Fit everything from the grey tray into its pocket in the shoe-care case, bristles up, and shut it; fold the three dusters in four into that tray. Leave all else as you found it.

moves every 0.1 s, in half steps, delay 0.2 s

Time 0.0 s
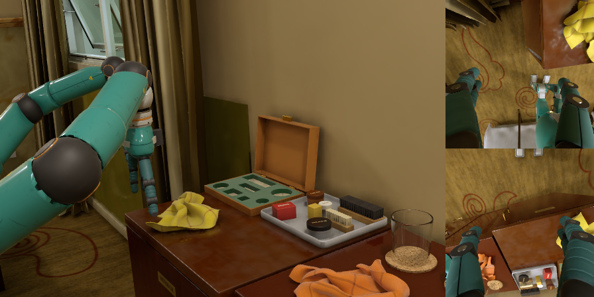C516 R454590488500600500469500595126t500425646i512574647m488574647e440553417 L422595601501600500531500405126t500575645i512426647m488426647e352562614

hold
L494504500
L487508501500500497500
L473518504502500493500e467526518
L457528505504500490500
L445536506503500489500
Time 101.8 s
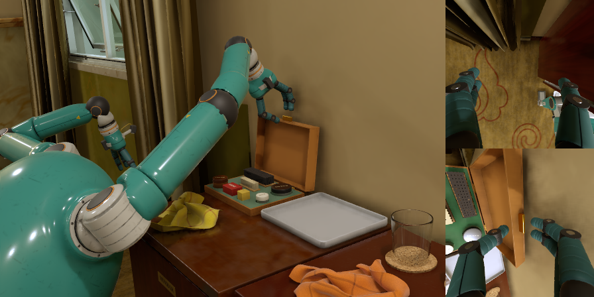C516 R537577608550582529570443542036t500473645i512526647m488526646e492556523 L415623646530594517549500413126t500575645i512426647m488426647e326590630

R503510500503498497500
R503512500504498496500
R504512501504500496500
R503512503504500496500
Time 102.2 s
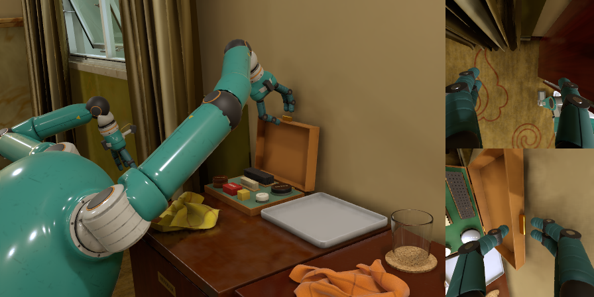C516 R537579608551580531569441541036t500473645i512526647m488526646e494557522 L415623646530594517549500413126t500575645i512426647m488426647e326590630

R501510501501500496500
R500510500501500496500
R500512500501500496500e506496486
R500512500504500496500e509496486
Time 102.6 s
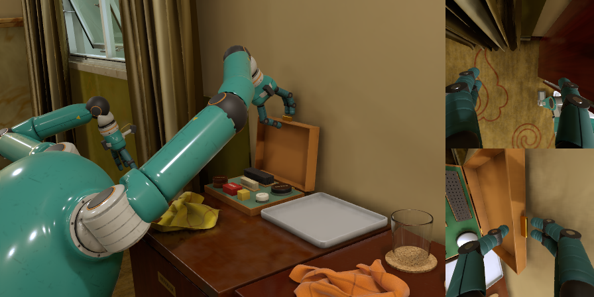C516 R538581608554578532567437540036t500473645i512526647m488526646e497558519 L415623646530594517549500413126t500575645i512426647m488426647e326590630

R500510500504500496500
R500512500501500496500
R501510499500500497500
R501508501501500499500
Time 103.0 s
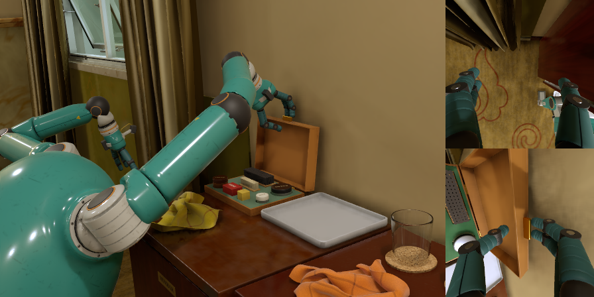C516 R538583608556575534565434538037t500473645i512527647m488527647e499558516 L415623646530594517549500413126t500575645i512426647m488426647e326590630

R501504501501500499500
hold
hold
R499498499
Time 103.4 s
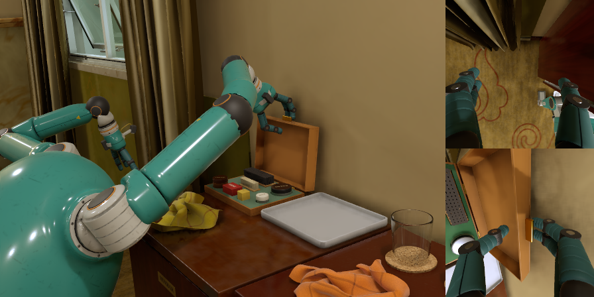C516 R538585609557574535564433538037t500473645i512527647m488527647e499558516 L415623646530594517549500413126t500575645i512426647m488426647e326590630

R497498497499500501500
R493496496497500503500
R490496496499500504500
R490496496499500504500
R492496494497500503500
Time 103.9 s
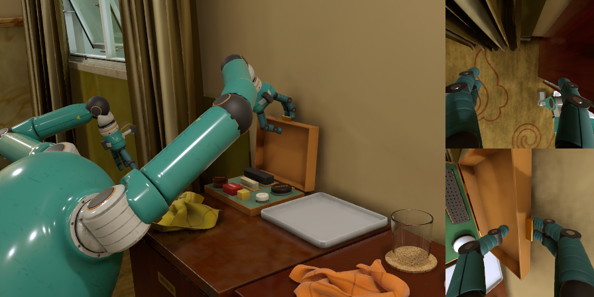C516 R538584608557575534564434538037t500473645i512527647m488527647e499558516 L415623646530594517549500413126t500575645i512426647m488426647e326590630

R490496496496500504500
R490496496497500506500
R490496496497500506500
R492494494497500506500
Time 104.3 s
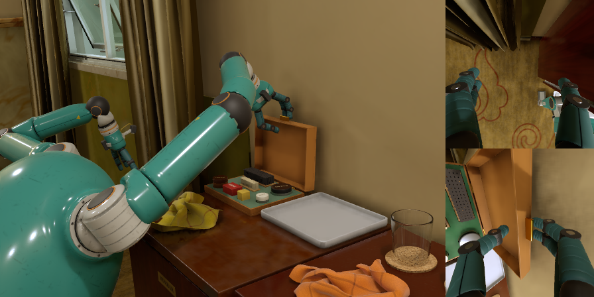C516 R536584607554577532566437540037t500473645i512527647m488527647e499557516 L415623646530594517549500413126t500575645i512426647m488426647e326590630

R489494494497500506500
R490496493497500506500
R492496494497500506500
R492496494496500504500
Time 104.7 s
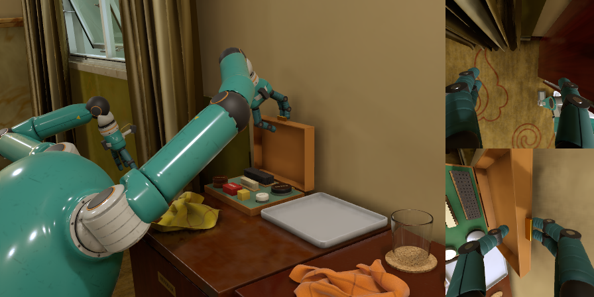C516 R533583606551580531569440541037t500473645i512527647m488527647e498557516 L415623646530594517549500413126t500575645i512426647m488426647e326590630

R490496496496500504500
R490496496499500504500
R490498496499500504500
R490498493497500506500
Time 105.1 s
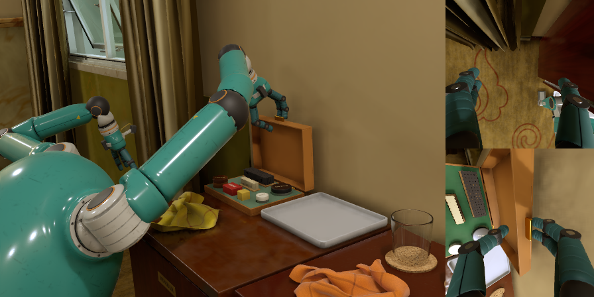C516 R531582605548583529571444543037t500473645i512527647m488527647e497556517 L415623646530594517549500413126t500575645i512426647m488426647e326590630

R490498493497500506500
R492498494497500506500
R492498494496500504500
R490498496496500504500
